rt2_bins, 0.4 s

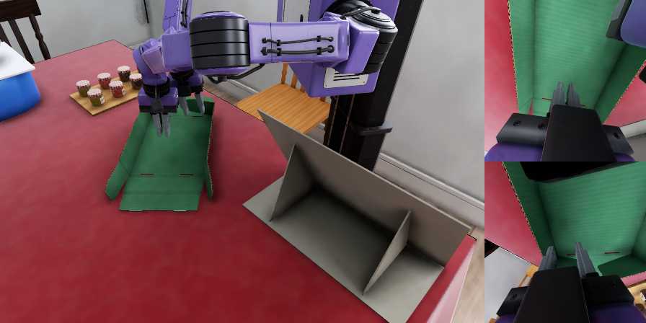R 394 -75 75, -16 -6 -98, 97 -16 -15, 39. L 485 33 83, 2 0 -100, -99 17 -2, 10. Base. Camera 409 842 649, -13 -74 -66, -98 18 0

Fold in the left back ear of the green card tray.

0 168 148 98 136 104 124 146 188 165 130 128 126 128 255 128 128 128
